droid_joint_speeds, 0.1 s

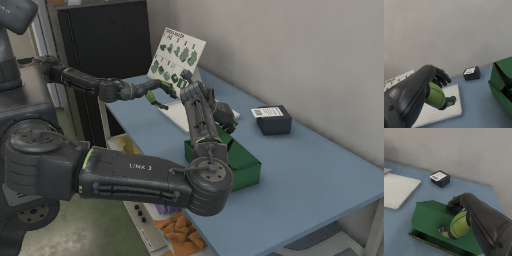R joints 75 30 -71 103 49 -69 85, 546 1 931, 3 47 -88, 100 -6 1, 49, tips 17 17 124, 21 80 125, 5 83 125, -13 86 121, -27 81 109. L joints 55 75 -74 133 -10 -52 107, 504 249 932, 65 -22 -72, -76 -16 -63, 36, tips 15 -21 125, 21 -72 126, 4 -72 125, -12 -73 122, -27 -75 109. Torso joints 343. Base. Camera 70 -802 1437, 39 79 -48, 89 -46 -3

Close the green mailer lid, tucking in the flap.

[-0.23, 0.15, -0.11, 0.36, -0.76, 0.18, 0.21, 0.66, 0.003, 0.013, -0.001, 0.000, -0.014, 0.000, 0.002, -0.009, 0.000, 0.000, 0.000, 0.000, 0.000, -0.012, 0.000, 0.00, 0.00, 0.00, 0.00, 0.00, 0.00, 0.00, 0.62, 0.000, 0.000, 0.000, 0.000, 0.000, 0.000, 0.000, 0.000, 0.000, 0.000, 0.000, 0.000, 0.000, 0.000, 0.000, 0.000, 0.000, 0.000, 0.00]
